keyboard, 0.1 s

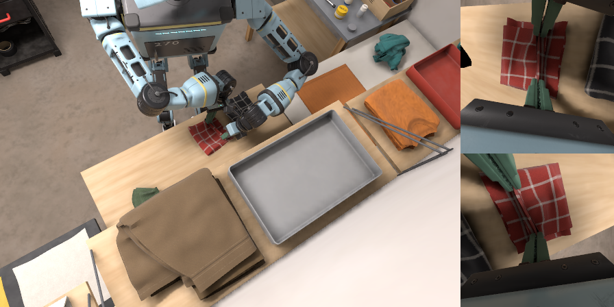R 31 1202 609, -27 88 -39, -76 -44 -48, 2. L 102 1199 533, -49 87 -4, 75 44 49, 2. Base. Camera 1988, 10 93 35, 99 -10 0

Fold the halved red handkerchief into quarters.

L> x1
